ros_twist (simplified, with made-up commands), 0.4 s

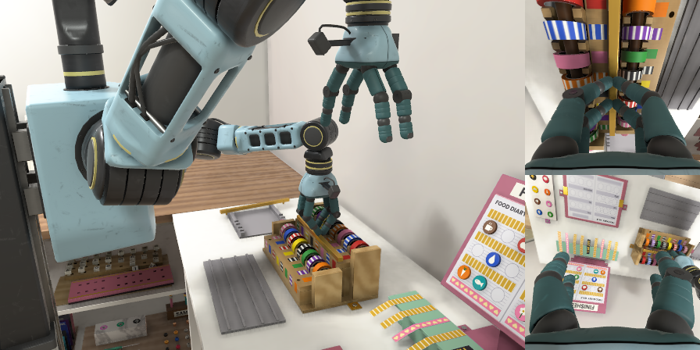R 392 -268 416, 0 0 -100, 0 100 0, 112, tips 19 -66 131, 19 66 131, -19 66 131, -19 -66 131. L 510 6 119, 0 0 -100, -98 20 0, 0, tips 19 7 131, 19 -6 132, -19 -6 131, -19 6 131. Base. Camera -15 -735 532, 44 85 -30, 88 -47 -3

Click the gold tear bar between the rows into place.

right_twist: {linear: {x: -0.001, y: 0.000, z: 0.001}, angular: {x: 0.00, y: 0.00, z: 0.00}}
right_gripper: {position: 0.112}
right_thumb: {thumb_x: 0.000, thumb_y: 0.000, thumb_z: 0.000}
right_index: {index_x: 0.000, index_y: 0.000, index_z: 0.000}
right_middle: {middle_x: 0.000, middle_y: 0.000, middle_z: 0.000}
right_ring: {ring_x: 0.000, ring_y: 0.000, ring_z: 0.000}
left_twist: {linear: {x: 0.000, y: 0.002, z: -0.029}, angular: {x: 0.00, y: 0.00, z: 0.00}}
left_gripper: {position: 0.000}
left_thumb: {thumb_x: 0.000, thumb_y: 0.009, thumb_z: 0.004}
left_index: {index_x: 0.000, index_y: -0.010, index_z: 0.007}
left_middle: {middle_x: 0.000, middle_y: -0.011, middle_z: 0.008}
left_ring: {ring_x: 0.000, ring_y: 0.011, ring_z: 0.008}
cmd_vel: {linear: {x: 0.000, y: 0.000}, angular: {z: 0.000}}
